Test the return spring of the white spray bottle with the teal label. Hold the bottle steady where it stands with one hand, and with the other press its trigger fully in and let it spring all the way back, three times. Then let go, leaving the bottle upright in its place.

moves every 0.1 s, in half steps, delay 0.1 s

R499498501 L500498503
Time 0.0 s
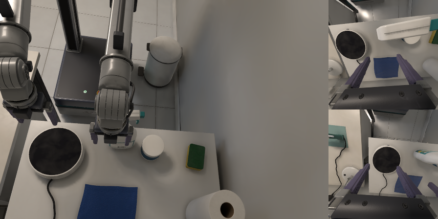C561 R444675321500600500600500501080e439613346 L498676309500600500600500501080e497613334

R501498501497502503500 L510498499497504503500
R506496503491504508500 L524496496494510505500
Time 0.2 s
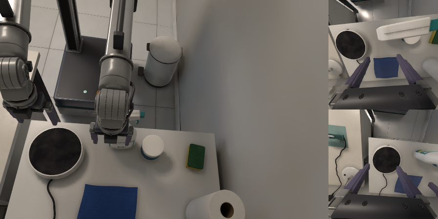C561 R444675321499600499600501500080e440613346 L498676309499600500600501500080e498613335

R511494506484508515500 L547496494488516508500
R514490506478510521500 L564494492484522512500
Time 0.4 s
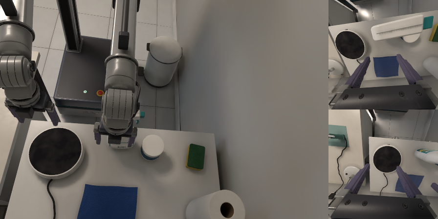C561 R445675321495600495600505498080e443613349 L502675308497600496600503495080e503613336

R517486506472512523500 L572492492481526515500
R520480503468512522500 L572490492480530516500
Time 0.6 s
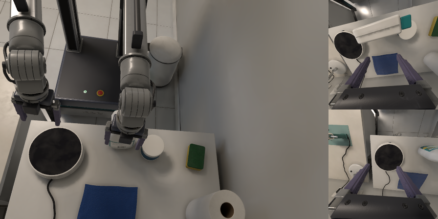C561 R447674322486598486599513493080e449613355 L510675307491599491599508485080e513613338

R523474504467510520500 L565486496481530515500
R523468504464508517500 L561484498481528515500
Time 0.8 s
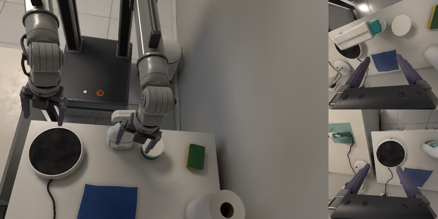C561 R449672322478595476597519487080e455613361 L517674306484598485596512474080e522613340

R525464504463506516500 L555482500481528515500
R530460505463504513500 L552480503478528515500
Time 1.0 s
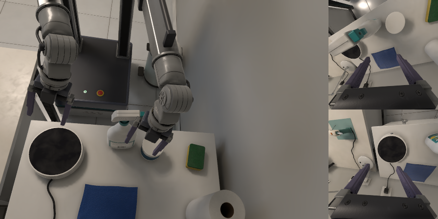C561 R452669322472589465596523482080e460613368 L522673306477595481592515464080e531613342

R534456507461502512500 L547478506478528515500
R537452507462500509500 L538476508481528515500
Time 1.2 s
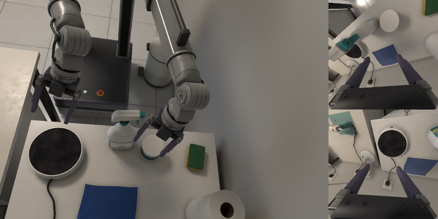C561 R455665322468583454595524478080e465613374 L527671306469592477587517454080e539613345

R541446508460498507500 L532476511481530515500
R542444510462496506500 L526474514481528515500
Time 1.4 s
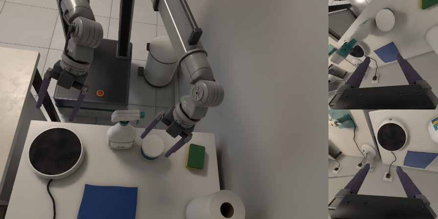C561 R459660323466575443594524476080e469613381 L531669307462589474581518444080e547613347

R546442514462494503500 L521472516481528515500
R550440518462492500500 L514470520481528515500
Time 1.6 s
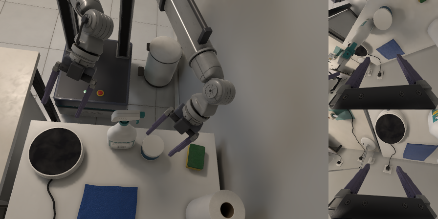C561 R463656324466568435594523474080e471613385 L533667308456586473576519437080e550613348

R556436521460488499500 L508468523480530516500
R559434524462486497500 L505466528480530516500
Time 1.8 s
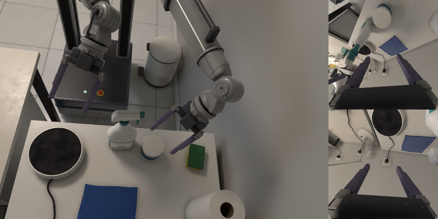C561 R470648326469556423595518475080e475613395 L535663311447580472565518426080e558613351

R561434530463484496500 L499466531481530515500
R564432533463484496500 L495466532481528515500
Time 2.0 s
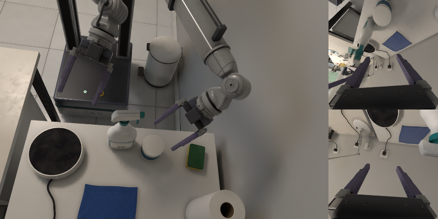C561 R477642329474546415597514478080e478613402 L535660314440575473556516419080e562613354

R567432539465482495500 L492464535483528516500
R569434545466480493500 L489462538483528516500
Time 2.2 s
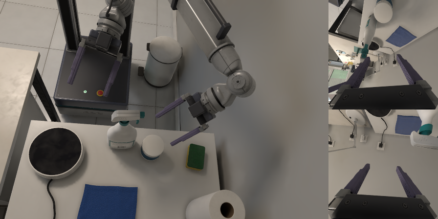C561 R482637331478538410597512481080e479613406 L535658316435571474550514414080e563613355

R571436552468476492500 L486462541481530515500
R571436554471474492500 L485462545481528515500
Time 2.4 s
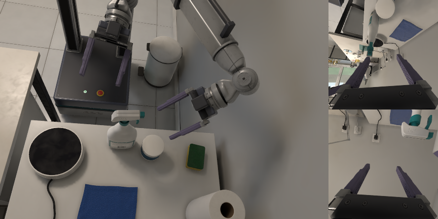C561 R491629338488526404599506489080e482613416 L533653321427564477537510408080e567613358

R566442556473476492500 L486464543483526514500
R561450553478478494500 L486468541485524514500
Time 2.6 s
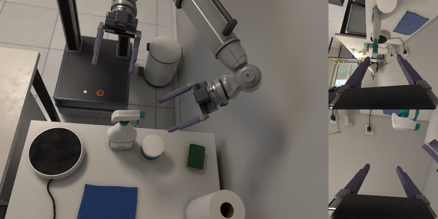C561 R498623343497517401600503497080e482613423 L532650326422559480528505404080e569613360

R547460544483480494500 L489474532488520511500
R533470532487484495500 L494480525491514508500
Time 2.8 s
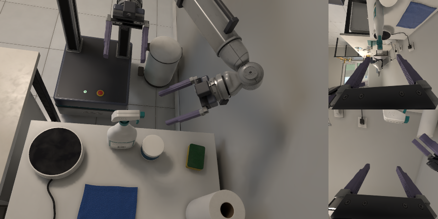C561 R504619348504510401600501504080e483613427 L531647330418555484521502402080e570613361

R519480520492490497500 L495488515494508505500
hold
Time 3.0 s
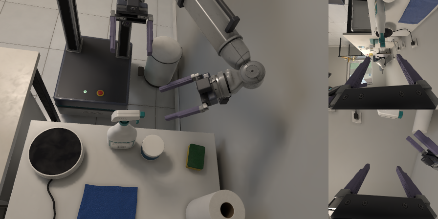C561 R506617350508507401600500508080e482613429 L531646331416553485517500402080e571613362

R500496503
L497498500500500500500
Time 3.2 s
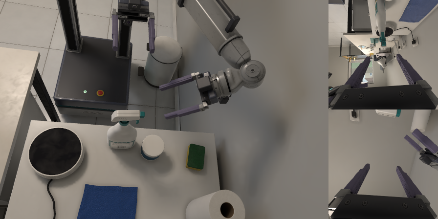C561 R507617350509507401600500509080e482613429 L531646332416553485517500401080e571613362

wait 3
R496498501
R494496500 L496498501
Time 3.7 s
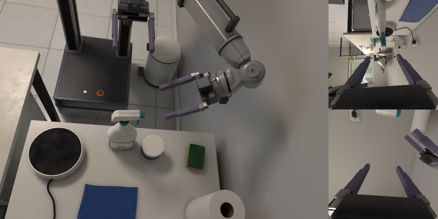C561 R507617350509507401600500509080e482613430 L531646331416553485517500401080e571613362

hold
R497498500
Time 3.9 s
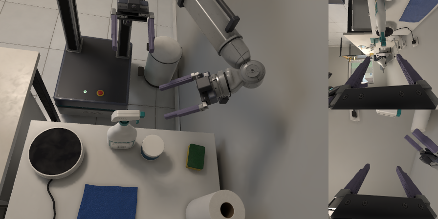C561 R506617350509507401600500509080e482613429 L530646332416553485517500401080e570613363

hold
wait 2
R499504501 L499504501
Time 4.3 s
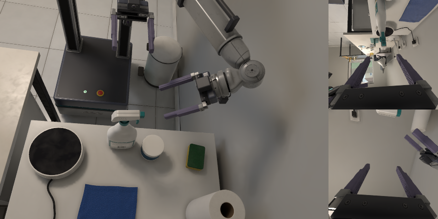C561 R506617350508507401600500509080e482613429 L530646332416553485517500401080e570613363

R499512501e500516500 L499512501e500516500
R497524500e500526500 L497524500e500526500
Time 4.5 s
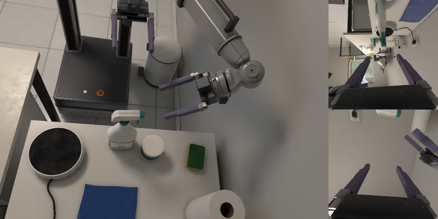C561 R506618350509507401600500509080e482613429 L530647332416553485517500401080e570613363

R497534500e500536500 L497534500e500536500
R497544500e500542500 L497544500e499542499
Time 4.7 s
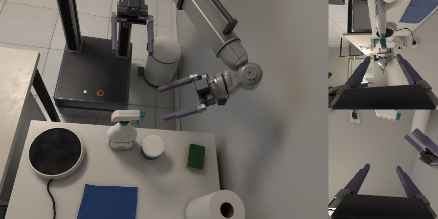C561 R506622350508507401600500509080e482617429 L530651332416553485517500401080e570617363

R499552501e500548500 L500552500e499548499
R499558501e500548500 L500558500e496548498
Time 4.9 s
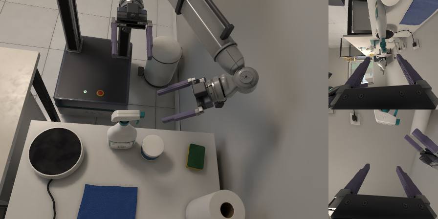C561 R506627350509507401600500509080e482622429 L530656332417553486517500401080e570622362

R497556500e500546500 L497556500e497546500
R497552500e500548500 L497554500e497548500
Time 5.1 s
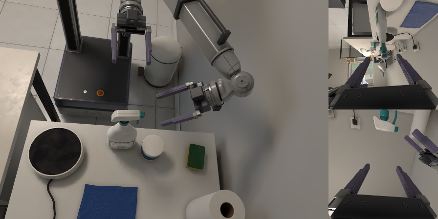C561 R506633350508508401600500509080e482627429 L530662332417554486517500401080e570627362

R497548500e500546500 L499550501e500546500
R499548501e500546500 L499548501e500546500
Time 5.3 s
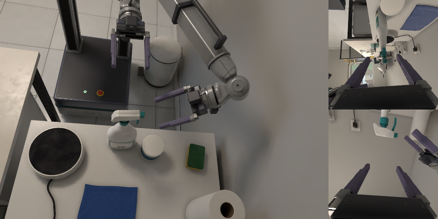C561 R506638350508508401600500508080e482632429 L530667331417554486517500401080e570632362

R499552501e500548500 L499552501e500548500
R499552501e500546500 L499552501e499546499
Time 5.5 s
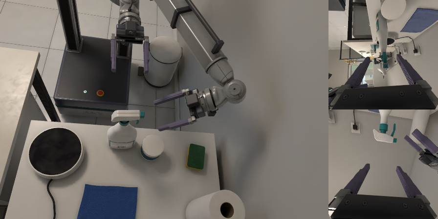C561 R506643350509508401600500509080e482637429 L530671332417554486517500401080e570637362

R497550500e500546500 L497552500e499546499
R497548500e500546500 L497550500e500546500
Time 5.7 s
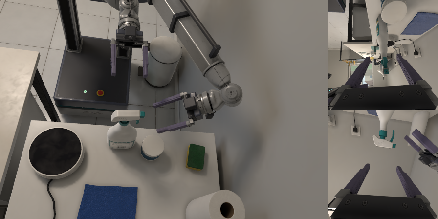C561 R506648350508508401600500509080e482642429 L530677332417554486517500401080e570642362

R497548500e500546500 L497548500e500546500
R499552501e500548500 L499552501e500548500
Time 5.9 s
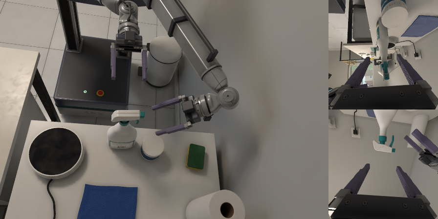C561 R506653350508508401600500509080e482647429 L530682332417554486517500401080e570647362

R499550501e500546500 L500550500e500546500
R499550501e500548500 L500550500e500548500
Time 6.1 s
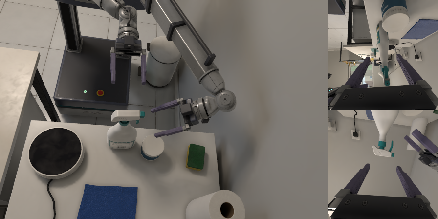C561 R506658350509508401600500509080e482652429 L530687332417554486517500401080e570652362

R497550500e500548500 L499552501e500548500
R497550500e500548500 L499552501e499548501
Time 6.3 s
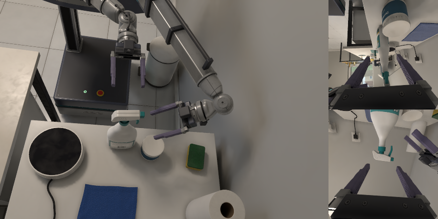C561 R506663350508508401600500509080e482657429 L531692332417554486517500401080e570657362

R497550500e500546500 L497550500e499546499
R499548501e500546500 L497548500e500546500
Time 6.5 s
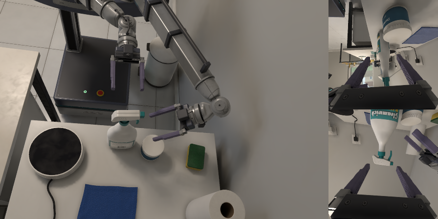C561 R506666350508508401600500509080e482660429 L530695332417554486517500401080e570660362

R499544501e500548500 L499544501e503548500
R499536501e501546501 L499536501e504546502
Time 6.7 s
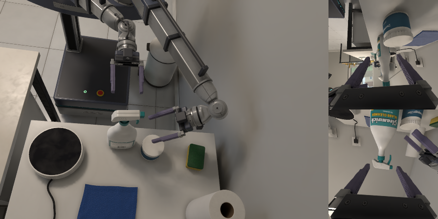C561 R506671350509508401600500509080e482665429 L530700332417554486517500401080e570665362

R497524500e500532500 L500524500e503532500
R497510500e500514500 L497510500e501514499
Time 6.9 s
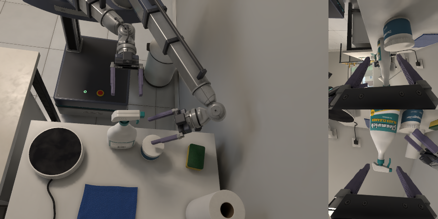C561 R506676350508507401600500509080e482671430 L530704332416553485517500401080e570671363

hold
hold
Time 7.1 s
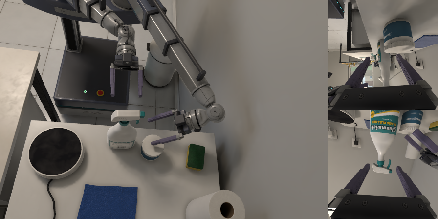C561 R506676350508507401600500509080e482671429 L530705332416553485517500401080e570671363

L500498500
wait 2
R502498484 L482498498
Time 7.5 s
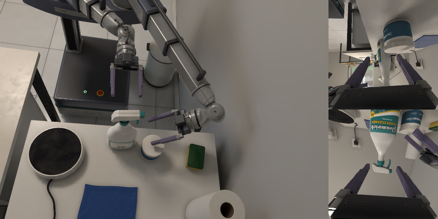C561 R506676350509507401600500509080e482671429 L531705332416553485517500401080e570671362

R502498468 L462498495
R506498445 L440500488
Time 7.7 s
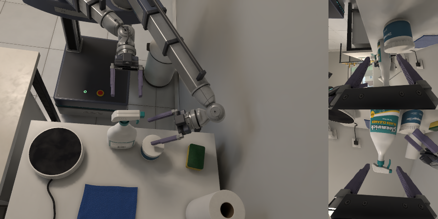C561 R506676349508507401600500509080e483671427 L528705331416553485517500401080e567671362

R508496432499500499500 L427500486
R508496424 L418498486
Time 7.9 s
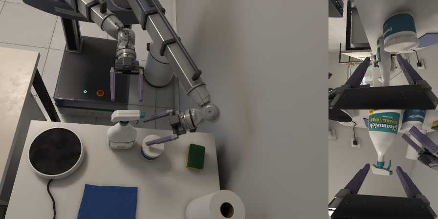C561 R507676344508507401600500508080e483671424 L524705330416553485517500401080e565671362

R505496424 L418498486
R503498434 L430498487
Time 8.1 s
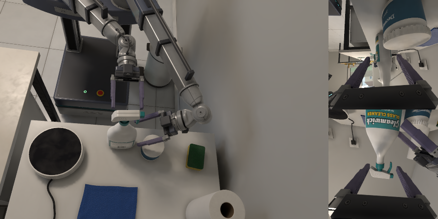C561 R508675334508506401600500508080e486671413 L514705329416553486517500401080e554671360

R504498449 L444498490
R502498465 L458498493
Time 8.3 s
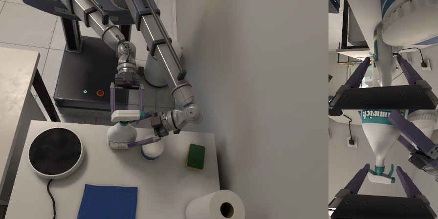C561 R508676328508506401600500508080e487671408 L507705327417553486517500401080e549671359

R501498475 L472498496
R499498487 L484498498
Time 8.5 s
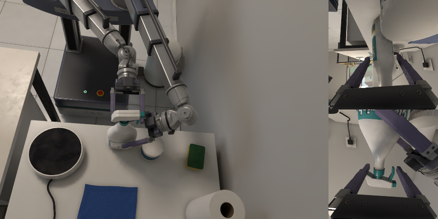C561 R509676325508506401600500508080e487671406 L504705327417553486517500401080e547671359

R499498496
L497498500
